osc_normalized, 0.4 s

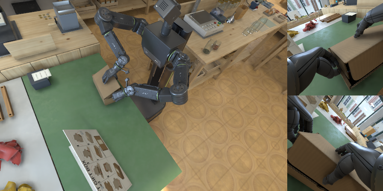R 457 -59 124, 5 -2 -100, 98 -17 6, 81, tips 13 -9 103, 18 90 104, 3 90 106, -10 90 102, -23 88 85. L 482 57 96, -23 -36 -90, -95 29 13, 11, tips 13 -27 104, 17 -50 104, 3 -52 106, -11 -52 102, -23 -54 92. Base. Camera 821 521 1036, -45 -31 -84, -75 64 16

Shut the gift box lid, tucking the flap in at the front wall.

[0.016, -0.005, -0.018, -0.004, -0.081, -0.001, -1.00, 0.000, 0.000, 0.000, -0.006, -0.017, 0.012, -0.001, 0.005, -0.007, 0.000, 0.000, 0.000, 0.000, 0.000, 0.000, 0.000, 0.000, 0.000, 0.000, 0.000, 0.000, 0.41, 0.000, 0.000, 0.000, 0.006, -0.006, 0.005, 0.000, 0.000, 0.000, 0.000, 0.000, 0.000, 0.000, 0.000, 0.000, 0.000, 0.000, 0.000]
